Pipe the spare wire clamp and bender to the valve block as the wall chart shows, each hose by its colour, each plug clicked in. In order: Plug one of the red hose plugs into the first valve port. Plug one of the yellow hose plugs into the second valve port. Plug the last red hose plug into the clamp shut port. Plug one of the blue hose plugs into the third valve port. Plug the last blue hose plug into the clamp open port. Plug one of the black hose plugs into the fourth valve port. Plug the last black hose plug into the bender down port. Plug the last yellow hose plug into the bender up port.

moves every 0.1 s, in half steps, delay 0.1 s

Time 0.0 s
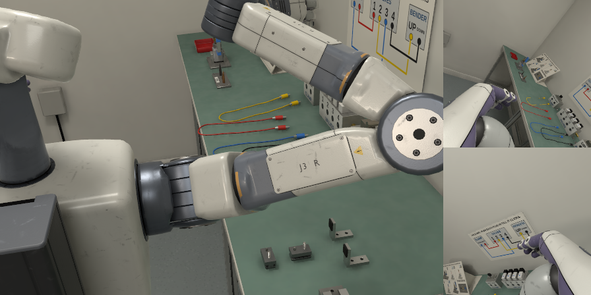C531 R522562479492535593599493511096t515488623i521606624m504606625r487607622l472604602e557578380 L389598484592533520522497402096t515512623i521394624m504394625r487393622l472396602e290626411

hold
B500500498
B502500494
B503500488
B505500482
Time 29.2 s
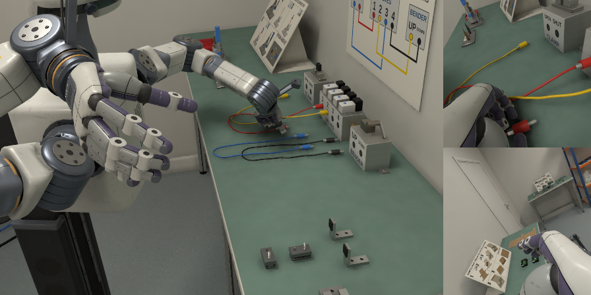C531 R484562364592535482483493402096t515488623i521606624m504606625r487607622l472604602e379578358 L536688590535593508521500402012t518473607i518434607m506456574r490460566l479461560e465627614

L499504498
hold
Lt499495500i500505500
hold
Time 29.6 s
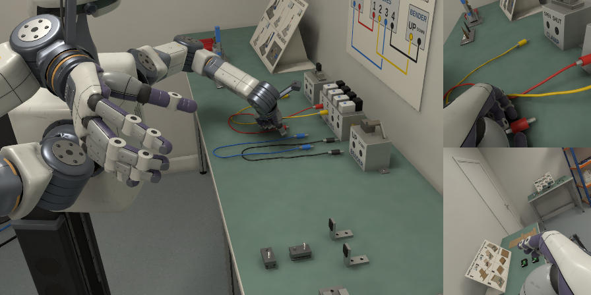C531 R484562364592535482483493402096t515488623i521606624m504606625r487607622l472604602e379579358 L536688589535593508521500402011t518472606i518435608m506456574r490460566l479461560e465627614

Li500505500
Li501505500
Li501505500
Lt500501500i501505500
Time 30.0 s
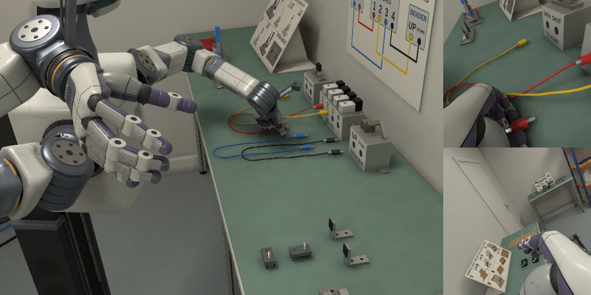C531 R484562364592535482483493402096t515488623i521606624m504606625r487607622l472604602e379579358 L536688589535593508521500402005t518468606i518441608m507456574r490460566l479461560e465627614

Lt500494497i501506496m500500499r500500499l500500499
Lt501485492i502512491m500500497r500500497l501500497
Lt502478488i504517487
Lt502484492i503513492m500500497r500500497l501499497
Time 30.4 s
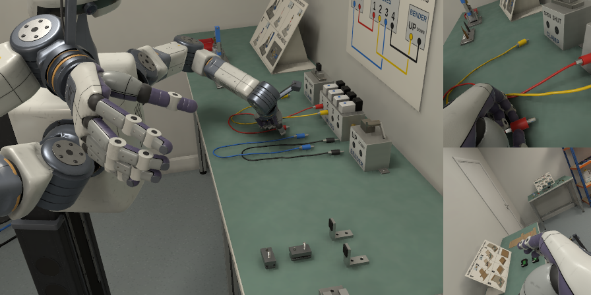C531 R484562364592535482483493402096t515488623i521606624m504606625r487607622l472604602e379579358 L536689589535593508521500402002t518466605i519443606m507456572r490460563l479461557e465628614

Lt501490495i502509495m500500497r500500497l501499497
L501498502t500494497i501506497m500500497
L501490502i501507497m500500497r500500497l500500498
L500474500i501508496m500500497l500500498
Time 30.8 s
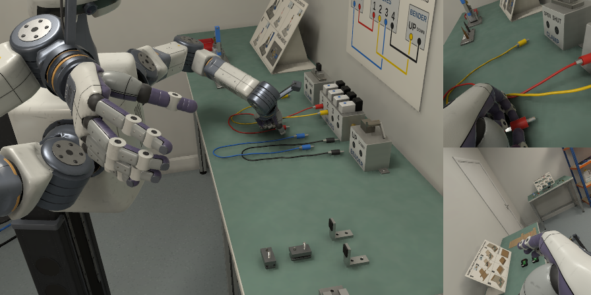C531 R484562364592535482483493402096t515488623i521606624m504606625r487607622l472604602e379579358 L536688590535593508521500402002t518466605i518442607m507456568r490460560l479460554e465627614

L498448501499502498500m500500497r500499497l500500498
L500428506
L510432534501502498500m500500497l500499498
L524448564501502496500
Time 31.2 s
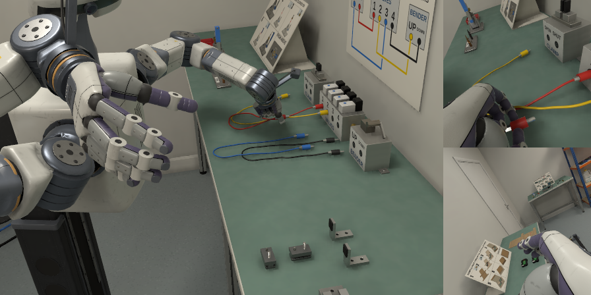C531 R484562364592535482483493402096t515488623i521606624m504606625r487607622l472604602e379578358 L536676592536593508520500402002t518466605i518442607m507456565r491459557l479460552e462622616

L533474588501504496500m500499498r499499499
L538490597501504496500
L539500601501504496500t501492496i502511494r499499499l500499500
L538500599501504496500t501490495i503512493r500498499
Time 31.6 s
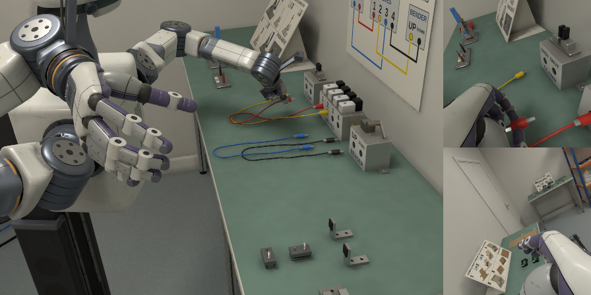C531 R484562364592535482483493402096t515488623i521606624m504606625r487607622l472604602e379579358 L544672611539592507518500402002t518466605i518442607m507455563r490458556l478459551e456615618

L539500601t501488493i503514491
L538502597501502496500t501486492i502516490
L533518582501502496500t503484490i500517488
L527534563t503483490i502518488
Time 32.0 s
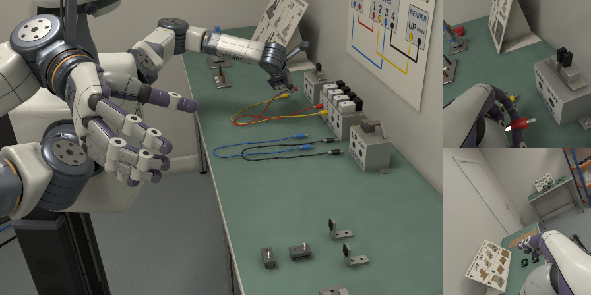C531 R484562364592535482483493402096t515488623i521606624m504606625r487607622l472604602e379579358 L551673630541591506516500401001t517465605i519442607m507455563r490457556l478458551e456614618

L517540535501502498500
L508532512
L500518500t502485492i503516490
L499508498t501489495i502513493m500499499r500500499l500500499
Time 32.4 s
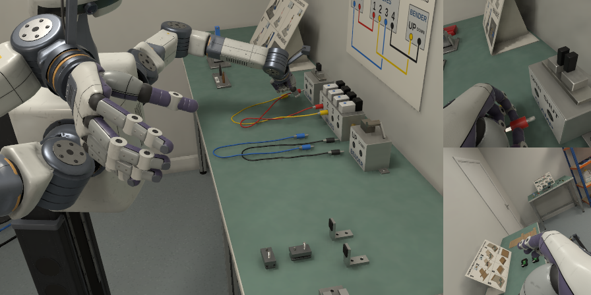C531 R484562364592535482483493402096t515488623i521606624m504606625r487607622l472604602e379579358 L554679635542591506515500401001t518465605i519442607m507455563r490457556l478458551e457617618

Lt501494497i501509496m500499498r500499499
Lt501495497i501508496m500499499
hold
Lm500500501
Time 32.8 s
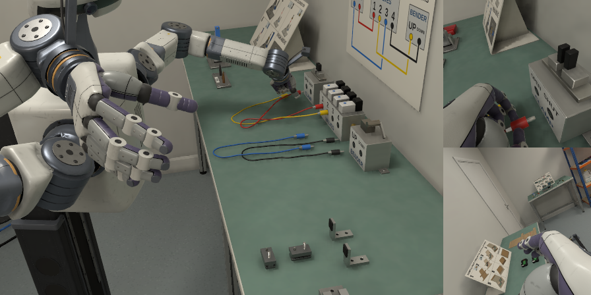C531 R484562364592535482483493402096t515488623i521606624m504606625r487607622l472604602e379579358 L554680635542590506515500401003t519466605i519442608m507454561r490456555l478458550e457617618

hold
L504500499501500502500
L511500501500500506500
L520500502499500511500
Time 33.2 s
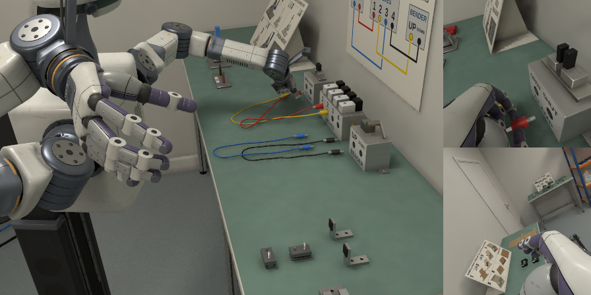C531 R484562364592535482483493402096t515488623i521606624m504606625r487607622l472604602e379579358 L554680635541591506515500401003t519466605i519442608m507454562r490456555l478458550e458617618

L526498503498500513500
L527498500497500511500
L523500501
L520500502501500502500
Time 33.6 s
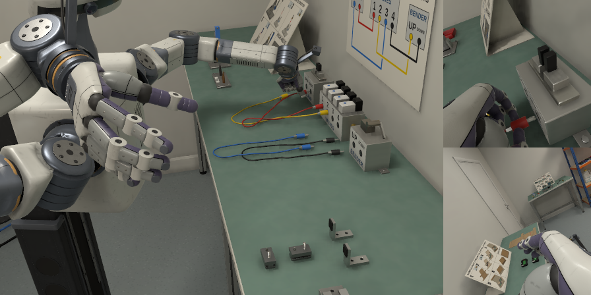C531 R484562364592535482483493402096t515488623i521606624m504606625r487607622l472604602e379578358 L560680635534594505515500401003t519466605i519442608m507454562r490456555l478458550e465624615

L515500502
L513498500t500493497i501510494r500501501l500500501
L513500500t501491496i502512493
L512502498t501489494i503513491
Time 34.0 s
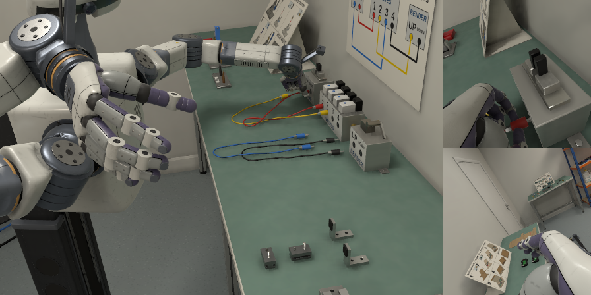C531 R484562364592535482483493402096t515488623i521606624m504606625r487607622l472604602e379578358 L561680636533594505515500401003t518466605i519442607m507454562r490457556l478458551e467625614

L514500498t502487493i503515490
L516500497t502485492i502517489l501500500
L516500499t503483491i504518488
L516500499
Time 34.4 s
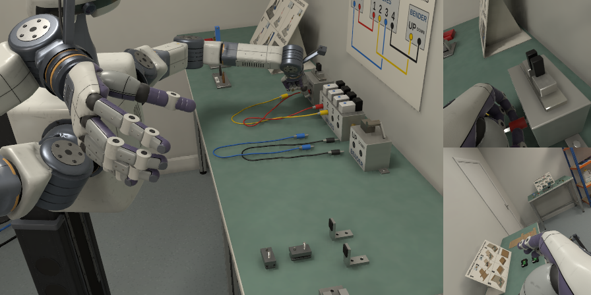C531 R484561364592535482483493402096t515488623i521606624m504606625r487607622l472604602e379579358 L562680636533594506515500401002t517465605i519442607m507454562r490457556l478458551e468626614

L518500497
L518500497
L520500498
hold
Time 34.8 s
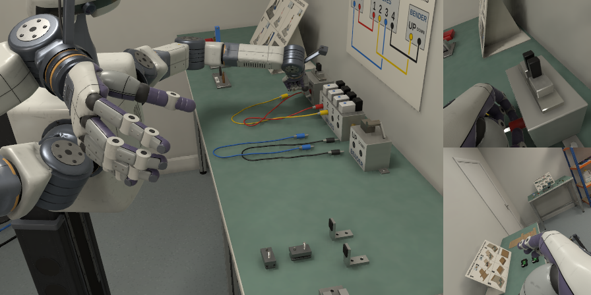C531 R484561364592535482483493402096t515488623i521606624m504606625r487607622l472604602e379579358 L563680636533594506516500401002t517465605i519442607m507454562r490457556l478458551e468627613

L518498497t503483490i504518489
hold
L518498497
L512498498
L499498498
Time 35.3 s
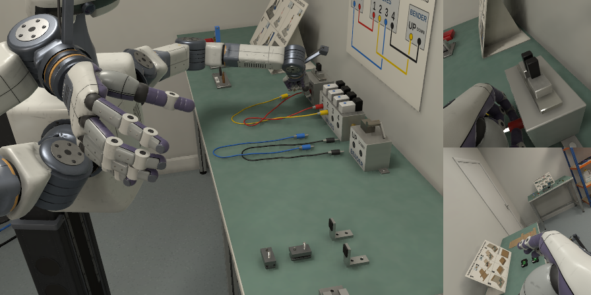C531 R483561364592534482483493402096t515488623i521606624m504606625r487607622l472604602e379579358 L563680636533594506516500401002t516465605i518442607m507454562r490457556l478458551e469627613

L493498498
hold
hold
hold
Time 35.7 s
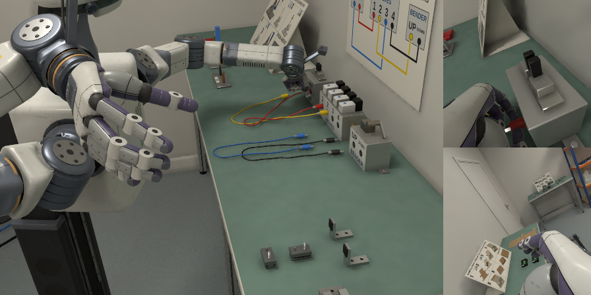C531 R484562364592535481483493402096t515488623i521606624m504606625r487607622l472604602e379579358 L563680636534594505515500401002t518465605i518442607m507454562r490457556l478458551e467626614

Lt501491495i502510495
Lt499500500i500501500
Lt500502500i500498500
Lt500504501i500497499
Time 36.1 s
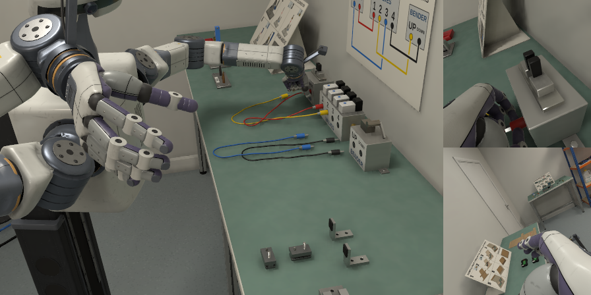C531 R484562364592535482483493402096t515488623i521606624m504606625r487607622l472604602e379579358 L563680635534594505515500401003t518466606i518440608m507454562r490457556l478458551e467626614

hold
Lt500502499
L496494501t500500499
L492482500m500501503r500501502l500501501
